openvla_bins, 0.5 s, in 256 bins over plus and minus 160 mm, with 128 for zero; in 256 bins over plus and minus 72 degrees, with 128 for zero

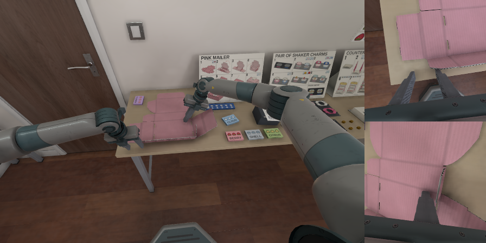R 20 -11 875, -38 64 66, 92 19 35, 0. L -235 123 724, 9 49 87, 99 -15 -1, 56. Base. Head -5 48. Camera 658, 0 -67 -74

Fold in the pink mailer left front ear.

128 128 128 128 128 128 3 144 92 154 129 128 128 111 128 128 128 128 128
